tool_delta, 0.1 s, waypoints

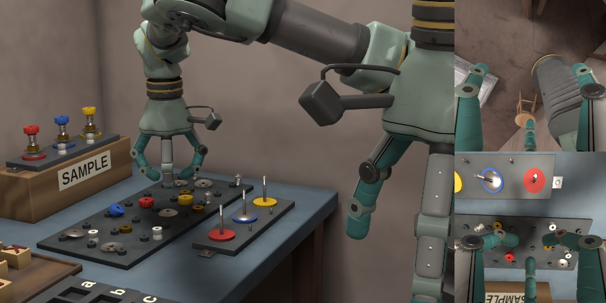R -106 377 1123, 1 100 1, -84 1 -54, 41, tips 0 -29 132, 25 14 132, -25 15 132. L 147 210 447, 0 100 0, -59 0 81, 142, tips 0 82 147, 71 -41 147, -71 -41 147. Base. Camera 468, -1 28 96, 100 2 0

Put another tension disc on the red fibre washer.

R475566501499500505499t500501500i500500500m500500500 L500500500500500500500 B500500500
